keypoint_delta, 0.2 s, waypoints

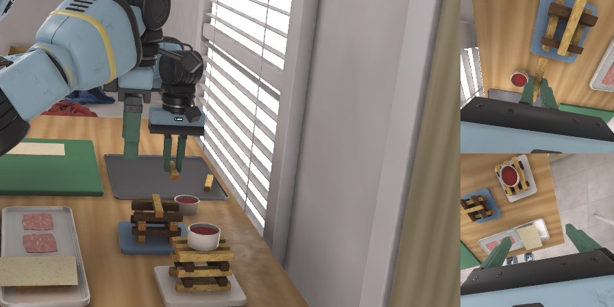R -124 312 1089, 0 100 0, 15 0 -99, 110. L -74 464 1466, 0 100 0, -98 0 -20, 14. Base. Camera 589, 3 28 96, 100 -10 0

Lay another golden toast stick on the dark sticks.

R500500500500500500500500500 L508498437504500501495500499 B500500500
